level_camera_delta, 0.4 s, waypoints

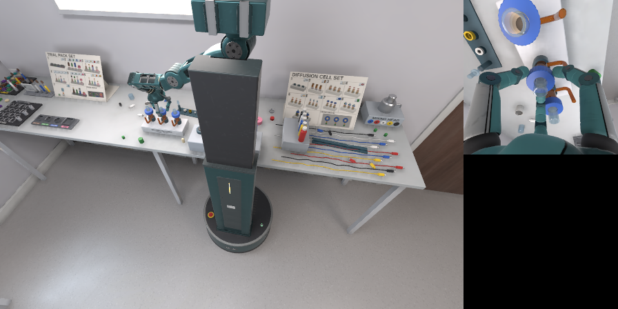R -442 859 1012, 0 100 -1, -86 0 -52, 47, tips 0 -31 152, 27 15 152, -28 16 153. Base. Camera 986, -3 79 62, 100 3 0

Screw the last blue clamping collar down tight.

R500500500500478500505t500498500i501501500m499501500 B500500500
